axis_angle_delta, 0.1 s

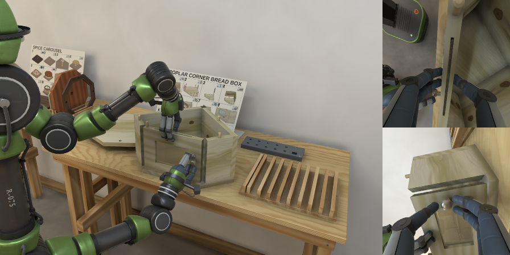R 610 -219 98, 96 28 -2, -4 8 -100, 26, tips 0 -23 145, 12 20 146, -12 20 146. L 620 -117 165, 0 0 -100, 96 28 0, 13, tips 0 17 145, 12 -13 147, -12 -13 146. Base. Camera -91 -815 654, 69 59 -42, 66 -75 2

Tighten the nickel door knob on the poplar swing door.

right position: 0.0 -0.1 0.0; rotation: -0.92 0.36 -0.14 0.2; gripper: 2.8; thumb: 0.0 -0.1 0.0; index: 0.0 0.2 0.0; middle: 0.0 0.2 0.0
left position: 0.0 0.0 0.1; gripper: 0.0; thumb: 0.0 -1.5 -0.6; index: 0.0 1.4 -0.5; middle: 0.0 1.4 -0.6
base: 0.0 0.0 0.0
